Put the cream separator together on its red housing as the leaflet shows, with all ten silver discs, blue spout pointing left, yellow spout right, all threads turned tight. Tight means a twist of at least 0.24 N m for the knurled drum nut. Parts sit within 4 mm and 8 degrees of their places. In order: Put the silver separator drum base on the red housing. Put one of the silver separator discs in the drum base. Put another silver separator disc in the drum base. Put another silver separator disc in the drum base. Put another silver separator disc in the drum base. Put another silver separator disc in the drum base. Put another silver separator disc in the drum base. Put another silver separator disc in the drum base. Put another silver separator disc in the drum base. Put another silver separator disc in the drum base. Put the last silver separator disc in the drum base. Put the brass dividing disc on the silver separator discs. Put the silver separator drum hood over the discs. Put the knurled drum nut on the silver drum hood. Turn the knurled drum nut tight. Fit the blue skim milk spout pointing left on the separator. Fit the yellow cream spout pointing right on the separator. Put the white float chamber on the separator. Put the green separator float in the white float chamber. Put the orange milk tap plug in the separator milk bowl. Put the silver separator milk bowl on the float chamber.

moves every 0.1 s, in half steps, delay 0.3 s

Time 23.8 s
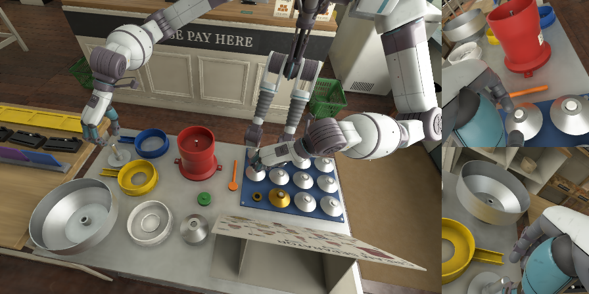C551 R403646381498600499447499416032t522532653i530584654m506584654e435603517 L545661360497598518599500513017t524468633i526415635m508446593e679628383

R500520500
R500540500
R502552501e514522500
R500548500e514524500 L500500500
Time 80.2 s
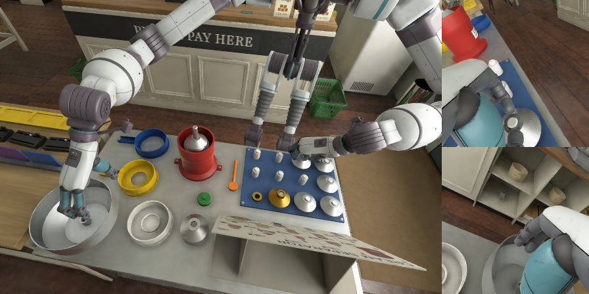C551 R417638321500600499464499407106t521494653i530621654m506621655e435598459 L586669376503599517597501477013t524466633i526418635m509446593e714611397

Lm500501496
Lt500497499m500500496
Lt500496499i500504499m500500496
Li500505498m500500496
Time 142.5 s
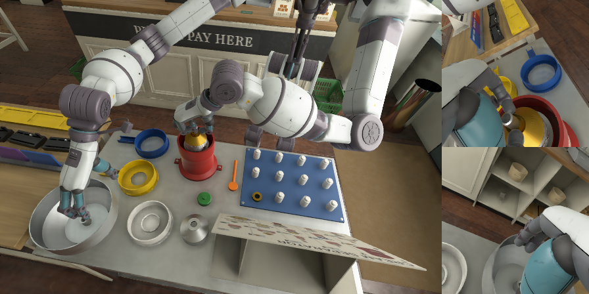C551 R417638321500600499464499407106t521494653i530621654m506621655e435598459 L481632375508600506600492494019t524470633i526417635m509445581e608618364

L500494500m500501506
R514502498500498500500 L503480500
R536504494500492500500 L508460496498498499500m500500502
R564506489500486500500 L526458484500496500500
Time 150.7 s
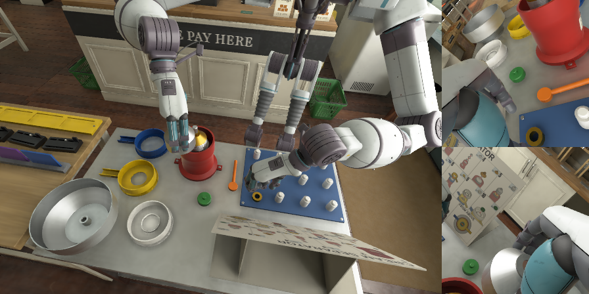C551 R474610361500600498516498401082t521507654i530609655m506610655e419569491 L537656337500600500599500512032t521478653i522406655m509446593e669623372

R519554526
R507568507
R502562501
R500546500501500498500
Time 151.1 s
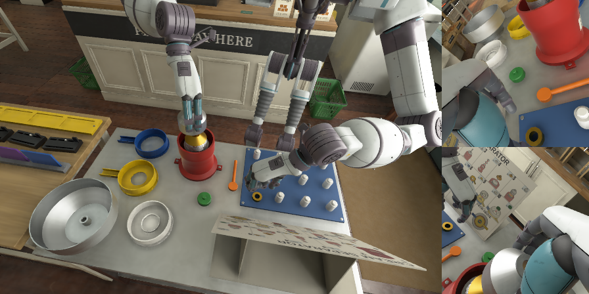C551 R483613375500600498516498401082t521507654i530609655m506610655e419568499 L537656337500600500599500512031t521478653i522406655m509446593e669623372

R500526500
hold
hold
R500506500499500502500
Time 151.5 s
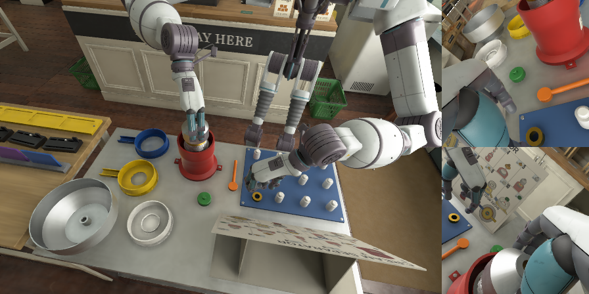C551 R483625375501600500516499401082t521507654i530609655m506610655e419571500 L537656337500600500599500512031t521478653i522406655m509446593e669623372

R499514502499500504500
R499518502
R500518500499500502500
R500524500
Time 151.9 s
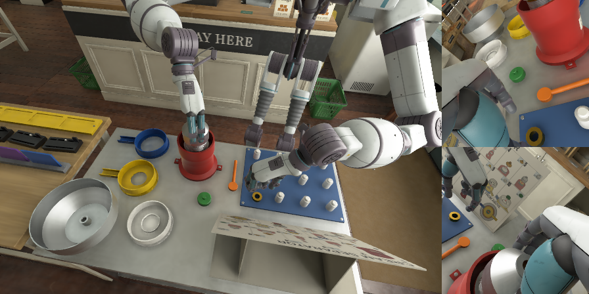C551 R483627375500600499516499401082t521507654i530609655m506610655e420572500 L537656337500600500599500512031t521478653i522406655m509446593e669623372

R500530500
R500528500
R500520500
R500510500
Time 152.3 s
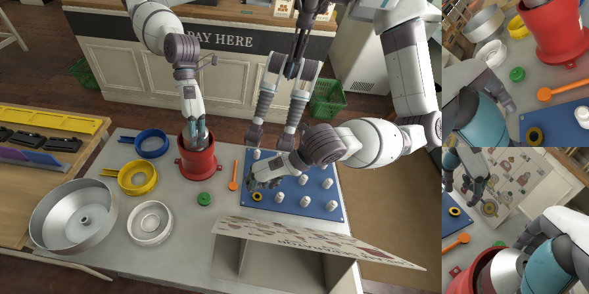C551 R483632375499600499516499401082t521507654i530609655m506610655e420574500 L537656337500600500599500512031t521478653i522406655m509446593e669623372

hold
hold
hold
Rt501508500i500494500m500498500 L500522500
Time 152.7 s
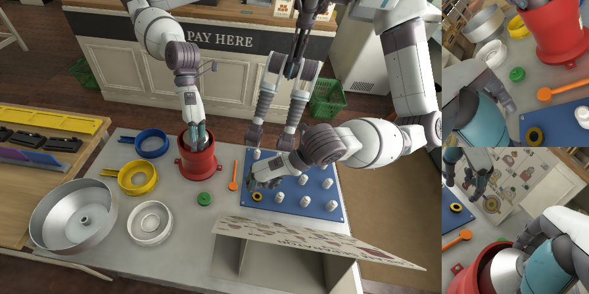C551 R483635375499600499516499401082t521507654i530609655m506610655e420575500 L537656337500600500599500512031t521478653i522406655m509446593e669623372

Rt500499500i500499500m500499500 L500540500500500503500
Ri500501500m500501500e502508501 L502532501
Rt500499500e507522505 L502510501
Rt500499500m500501500e510532507
Re511534508
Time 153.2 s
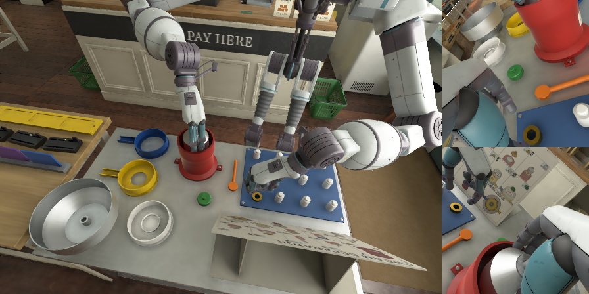C551 R483635375499600499516499401083t521507654i530610655m506611655e421575500 L537661337499600500599501512031t521478653i522407655m509446593e669625374

Re514536508
Rt500498500i500499500e514538508
R502502501e515540506
Rt500498500e517542504
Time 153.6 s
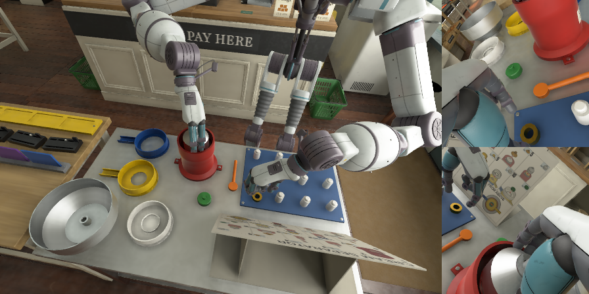C551 R483635375499600499516499401084t521507654i530611655m506612655e423583502 L537661337499600500599501512031t521478653i522407655m509446593e670625374

Rt501497500e520542507
Re521544505
R500500500500500500500e524546505
Rt501497500e527550504
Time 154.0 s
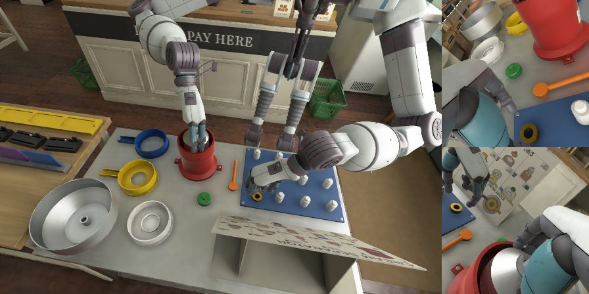C551 R483635375499600499516499401085t520507654i530611655m506612655e427591503 L537661337499600500599501512031t521478653i522407655m509446593e670625374

Rt501496500e529552504
R500502503e530552502
Ri500498501e532554500
R502502501e536556498
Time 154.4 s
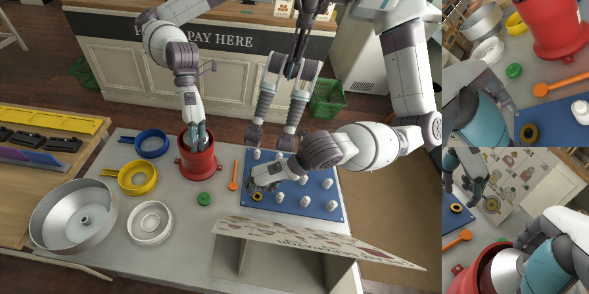C551 R483635375499600499516499401085t521506654i530611655m506612655e432602504 L537661337499600500599501512031t521478653i522407655m509446593e670625374

Re540556496
R502496501t501498500i499500500e530540496 L500506500
R500486503t501503500i499498500m500498500e506506495 L500522500
R502464501t501508500i499495500m500496500e473462490 L499528502
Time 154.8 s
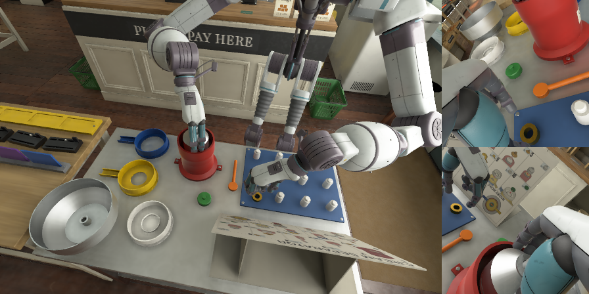C551 R483635375499600499516499401084t521506654i530611656m506612655e439613503 L537661337499600500599501512031t521478653i522407655m509446593e670625374

R500432500t501512500i500492500m500495500e452434481
R498418499500500497500t500494499i500504499m500502499
R494426501501504491500 L501500498
R482442504502510480500m500503500
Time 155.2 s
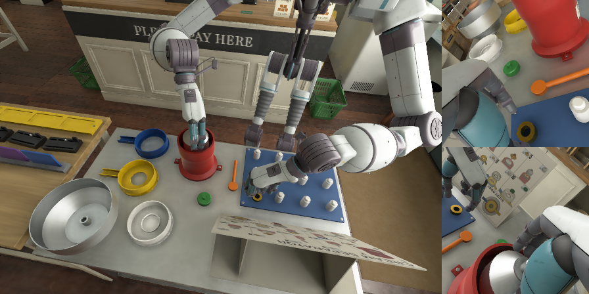C551 R483627375499600499516499401073t522513654i529606655m506609655e436608501 L537665337499600500599501512031t521478653i522407655m509446593e669626375

R460456511504516463500t500497500
R440470516504522449500e496484564
R428480522501528440500e499478588
R425488525499530436500e501472599
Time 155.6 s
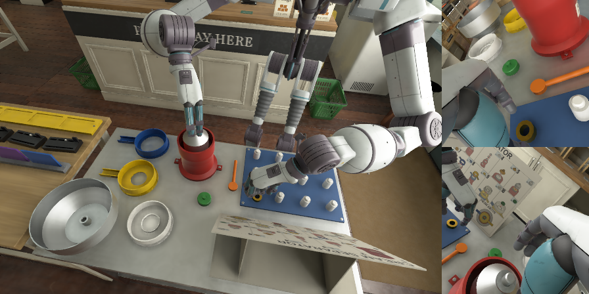C551 R481615376509600499511498401087t522504653i529612655m506612654e432601502 L537666337499600500599501512031t521478653i522407655m509446593e670626375

R425492525497530439500e510482593
R425496525495528442500
R424498527491528444500
R424498527488528445500
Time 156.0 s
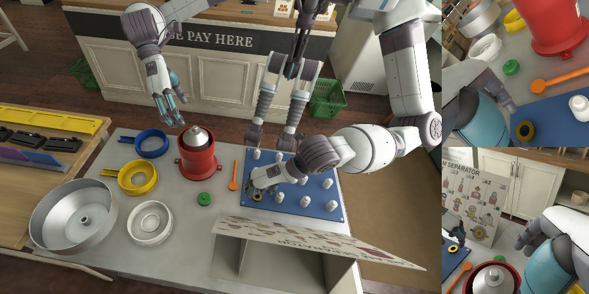C551 R466609381554584492487498401088t522504653i529612654m506612655e433597521 L537665337499600500599501512031t521478653i522407655m509446593e670626375

R438500525488522455500e563574532
R461502517492514470500e552566510
R483502507496506485500e533542499
R494502501499502494500
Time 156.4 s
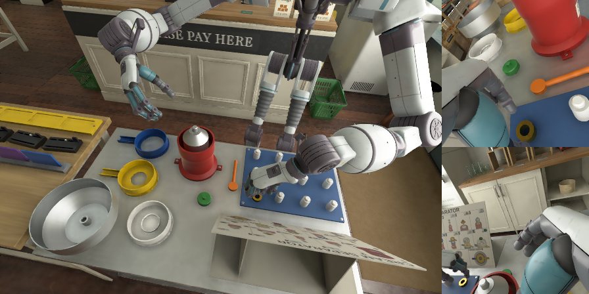C551 R453607386576559475470498405088t522504653i529612654m506612655e444609533 L537665337499600500599501512031t521478653i522407655m509446593e670626375

hold
hold
L500504500
L500518500
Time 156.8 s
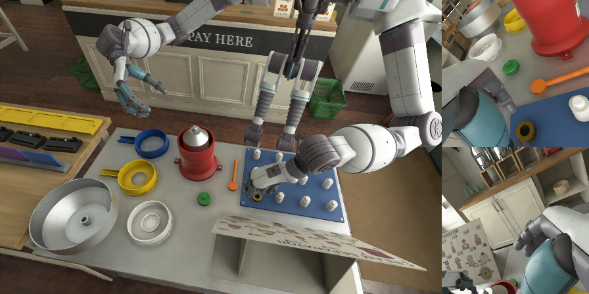C551 R450607387581550469465499406088t522504653i529612654m506612655e448614532 L537665337499600500599501512031t521478653i522407655m509446593e670626375

L500534500
L500534500
L500522500
L500510500
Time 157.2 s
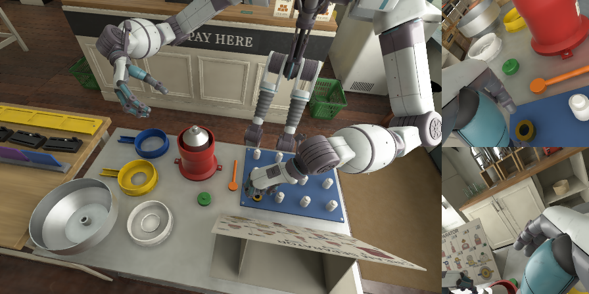C551 R450607387581550469465499406088t522504653i529612654m506612655e448614532 L537668337499600500599501512031t521478653i522407655m509446593e669627376

hold
hold
Lt500499500i500503500
Lt500495500i500506500
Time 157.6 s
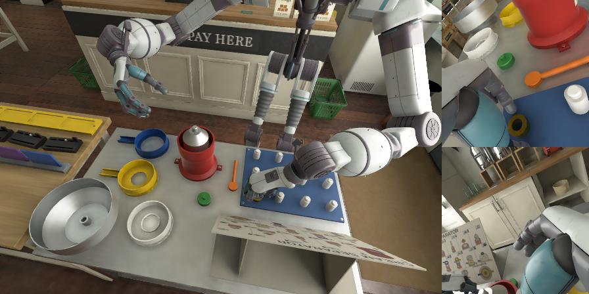C551 R450607387581550469465499406088t522504653i529612654m506612655e448614532 L537672337499600500599501512031t521478653i522407655m509446593e669628377

Lt500492500i501509500
Lt500490500i501510500
Lt500489500i501511500
Lt500490500i500501500
Lt500500499i500504499
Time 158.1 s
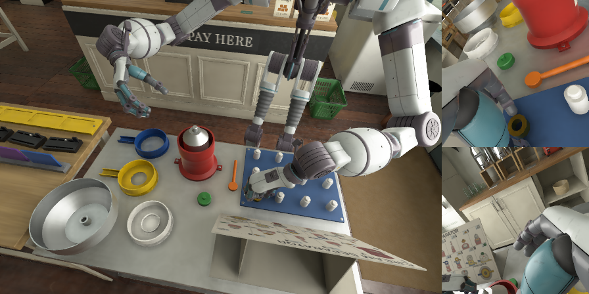C551 R450607387581550469465499406088t522504653i529612654m506612655e448614532 L537672337499600500599501512019t522470653i523415655m509446593e669628377

Lt500497498i501508497m500500497
Lt501495498i502512497m500501496
Lt501492498i501509498m500500496
Lt501490498m500500496
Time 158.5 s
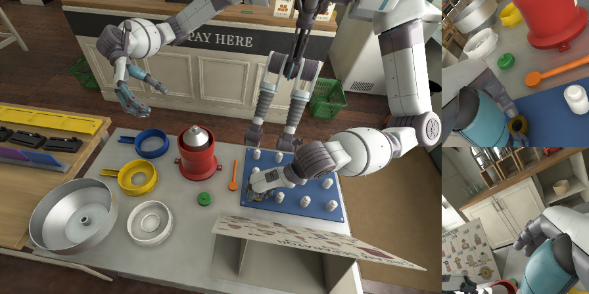C551 R450607387581550469465499406088t522504653i529612654m506612655e448614532 L537672337499600500599501512017t521468653i523416655m509446593e669628377

Lm500500496
Li501508498m500500496
hold
Rt500498500i499503500m500494499 Lm500500496
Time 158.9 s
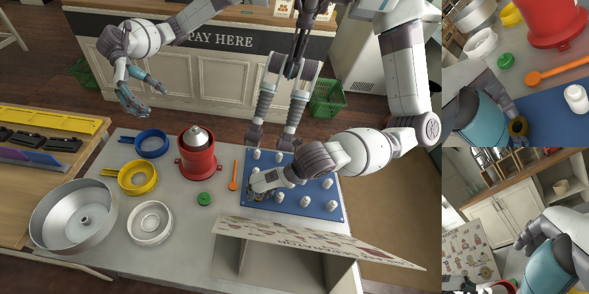C551 R450607387581550469465499406088t522504653i529612654m506612655e448614532 L537672337499600500599501512016t521469653i523419655m509446587e669628377

Rt500493500i497508500m500473489
Rt500489500i494512500m501449463 Lt502491498m500500496
Rt500487499i494510499m502454447
Rt500490499i496506499m502476455 Lm500499498
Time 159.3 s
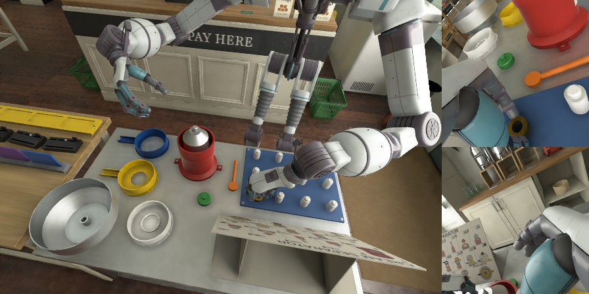C551 R450607387581550469465499406087t521501653i528616655m506600651e448614532 L537672337499600500599501512016t521468653i523419655m509446582e669628377

Rt500494499i498504499m501494477
hold
Rm500499498
R503502500t500504501i499498500 L500498500
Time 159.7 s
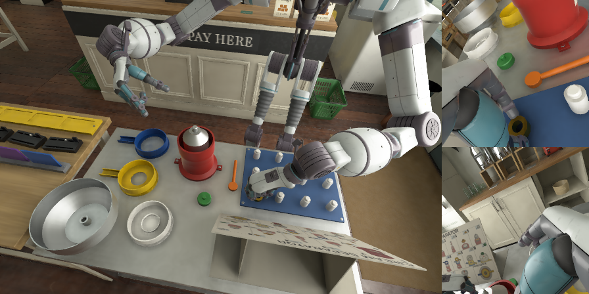C551 R450607387581550469465499406084t521487652i522628654m508555595e448614532 L537672337499600500599501512016t522468653i523419655m509445579e669628377

R511510498500504500500t500507502i499495502 L500486500
R524520497500506500500t500510501i500493501 L497472500
R540534496500510500500t500511501i500492500 L488452506
R551544494500512500500t500509500i500491500 L477438515
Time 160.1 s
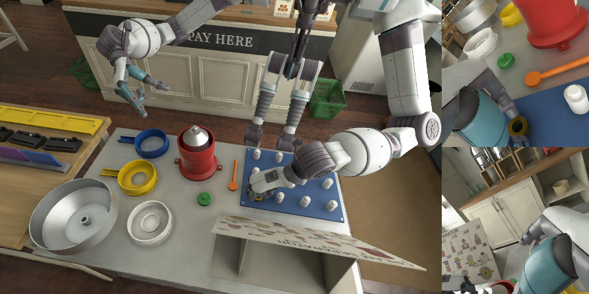C551 R450607387581550469465499406081t521488652i522625654m508554593e449615533 L537672337499600500599501512016t522468653i523419655m509445579e669627377

R557550492500516500500t500505499i500491500 L461426527
R559548490500518500500t500503499i500490500 L448422534
R558546487500514500500t500506500i500496500 L441420539
R552540486500510500500t500509500i500496500 L439422537
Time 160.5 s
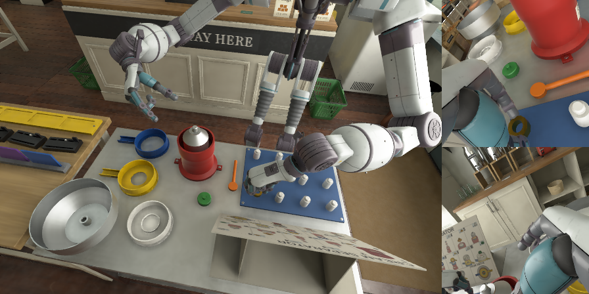C551 R460617385577550462456499410061t522502654i521613655m508554593e455619537 L532659340499600500599501512016t522468653i523419655m509445579e666626373

R542532483t500499500i500498500m500500499 L439424537
R534524483t500503500i500492500m500500497e520524490 L439424540
R529520484t500500499i500499500m500501500 L439424540
R529520484t500502500i500500499m500500501 L439424540
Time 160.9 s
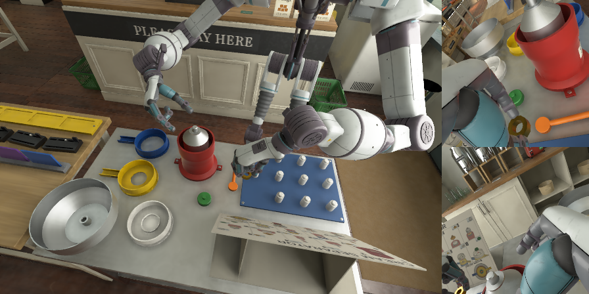C551 R471625382575550456450499414051t522508654i522607655m508554593e461624539 L521644348499600500599501512016t522468653i523419655m509445579e652625368

R525516486t500503500i500502500 L439422540
R520512490t500504500i500495500m500500499 L438424539
R516510492t500500499i500500501m501500500 L434428541500500497500
R512508494t500500499i500501500m500500501 L431436544
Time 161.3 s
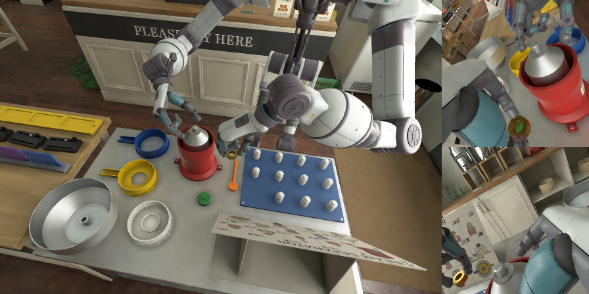C551 R477629378574550456450499414050t522509653i522604654m508554593e464628536 L509628356499600500599501512016t522468653i523419655m509445579e635621363

R507504497t500501500m500500501 L424454549
R503502500t500501500 L422474550
L434502544
L451522531
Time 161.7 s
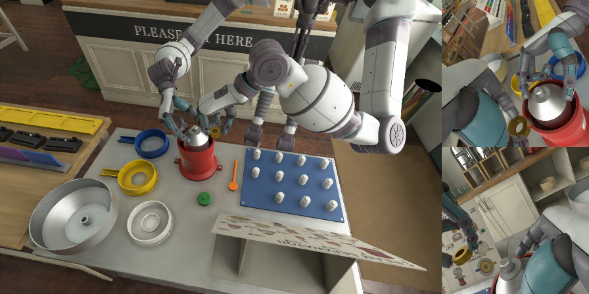C551 R480631377574550456450499414047t522511653i521603655m509554593e465629535 L494613366500600500599500513016t522468653i523419655m509445579e615616360

L473536517
L494534505
L502522501
hold
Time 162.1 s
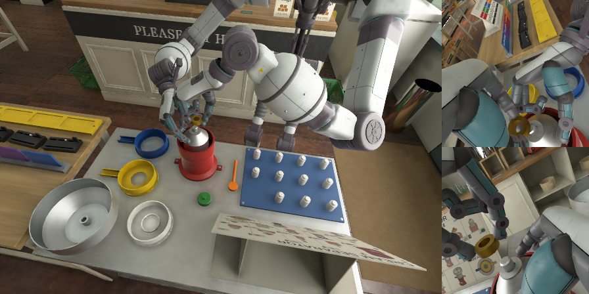C551 R480631377574550456450499414047t522512653i521604655m509554593e465630535 L481616375501600500599499512016t522468653i523419655m509445579e605617363

hold
hold
hold
L501504498
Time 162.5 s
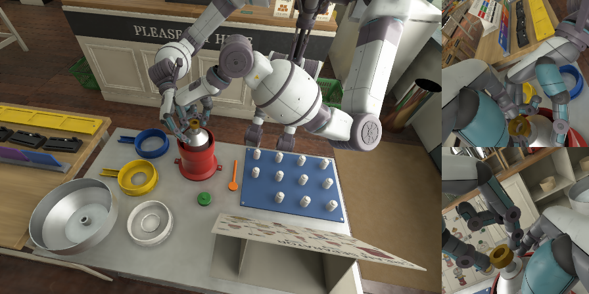C551 R480631377574550456450499414047t522512653i521604655m509554593e465629535 L481618375500600500599500512016t522468653i523419655m509445579e606618364

L501508498
L501512498
L500510500
L500510500500502503500
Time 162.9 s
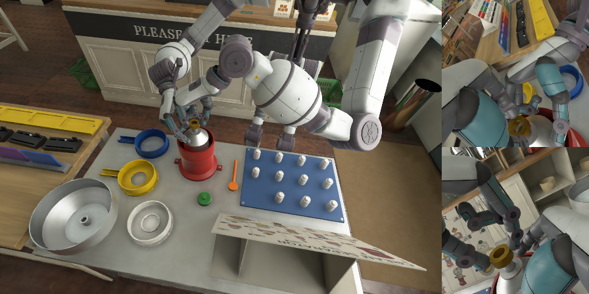C551 R480631377574550456450499414047t522512653i521604655m509554593e465629535 L481619375500600500599500512016t522468653i523419655m509445579e607618364

L500510500
L501512498
L500510500
hold
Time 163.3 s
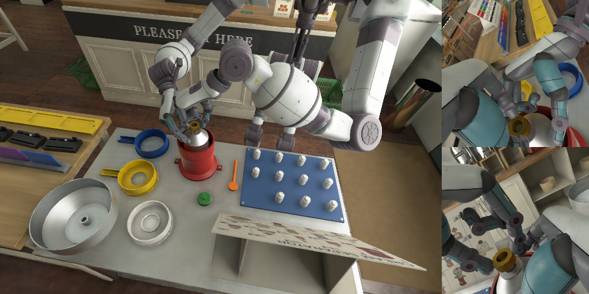C551 R480631377574550456450499414047t522512653i521604655m509554593e465630535 L481621374499600500599501512016t522468653i523419655m509445579e608620365

L500500500
hold
hold
hold
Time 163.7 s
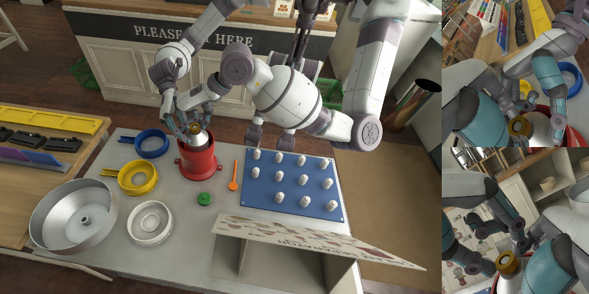C551 R480631377574550456450499414047t522512653i521604655m509554593e465629535 L481623374499600500599501512016t522468653i523419655m509445579e609620365

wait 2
R500502500
R500506500
R500510500
R500512500
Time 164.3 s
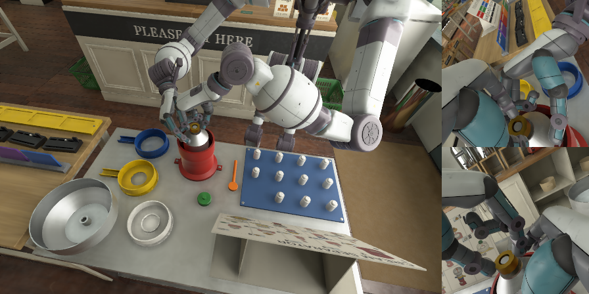C551 R480631377574550456450499414047t522512653i521604655m509554593e465630535 L481623374499600500599501512016t522468653i523419655m509445579e609620365

R500510500
hold
R500504500i499499500
hold
